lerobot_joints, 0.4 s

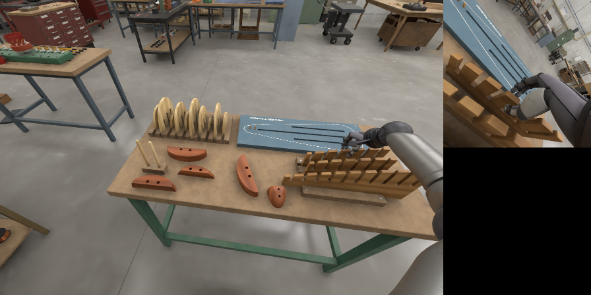R joints 98 65 69 53 -76 -43 -5, 587 -505 138, 0 0 -100, 98 -18 1, 25, tips 12 20 104, 20 58 105, 5 58 105, -9 34 55. Torso joints 835. Base. Camera 131 -6 649, 69 -2 -72, -3 -100 0
{"j1.pos": 97.7, "j2.pos": 64.8, "j3.pos": 68.6, "j4.pos": 52.6, "j5.pos": -75.9, "j6.pos": -43.4, "j7.pos": -4.8, "grip.pos": 31, "thumb_x.pos": 12.0, "thumb_y.pos": 20.3, "thumb_z.pos": 104.1, "index_x.pos": 20.1, "index_y.pos": 58.0, "index_z.pos": 105.1, "middle_x.pos": 5.4, "middle_y.pos": 57.9, "middle_z.pos": 105.1, "ring_x.pos": -8.5, "ring_y.pos": 34.1, "ring_z.pos": 55.5, "t1.pos": 835.1, "forward.pos": 0.0, "left.pos": 0.0, "turn_left.pos": 0.0}

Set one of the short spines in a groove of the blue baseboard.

{"j1.pos": 97.5, "j2.pos": 64.8, "j3.pos": 68.7, "j4.pos": 52.5, "j5.pos": -75.8, "j6.pos": -43.2, "j7.pos": -4.9, "grip.pos": 21, "thumb_x.pos": 13.0, "thumb_y.pos": 24.3, "thumb_z.pos": 104.1, "index_x.pos": 20.1, "index_y.pos": 54.0, "index_z.pos": 105.1, "middle_x.pos": 5.4, "middle_y.pos": 52.9, "middle_z.pos": 105.1, "ring_x.pos": -8.6, "ring_y.pos": 34.1, "ring_z.pos": 54.7, "t1.pos": 835.1, "forward.pos": 0.0, "left.pos": 0.0, "turn_left.pos": 0.0}
